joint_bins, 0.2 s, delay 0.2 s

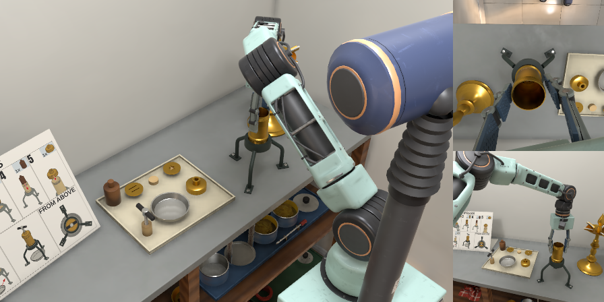R joints -4 52 -52 77 41 71 111, 563 -248 198, 0 1 -100, -32 95 1, 62. Torso joints 410. Base. Camera -318 709 1145, 56 -53 -64, -67 -74 2

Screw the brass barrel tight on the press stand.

138 121 147 128 113 123 51 115 128 128 128 128
